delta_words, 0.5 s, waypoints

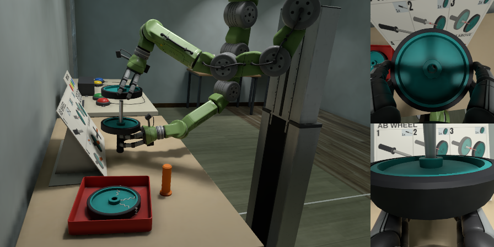R -239 453 1129, -95 12 -28, -28 0 96, 23, tips 19 -20 146, 18 19 146, -18 20 146, -18 -20 146. L -225 249 1122, -40 92 -7, -16 1 99, 126, tips 19 84 140, 18 -85 139, -18 -81 141, -18 81 141. Base. Camera 536, 2 31 95, 100 -7 0

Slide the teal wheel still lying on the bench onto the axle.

R right 1 up 1 tipaway 0 close 15t500532483i500458474m501457474r501544472 L left 3 down 10 away 6 tipleft 1t498461509i501556509m501553508r501453508 B500500500
